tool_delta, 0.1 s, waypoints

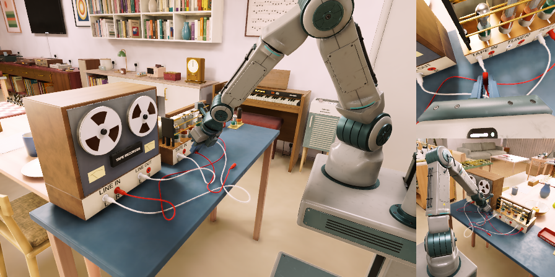R -37 376 800, -39 83 41, 71 0 70, 11. Base. Camera 1264, 1 38 92, 100 -3 0

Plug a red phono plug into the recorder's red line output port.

R492430503516500478489 B500500500
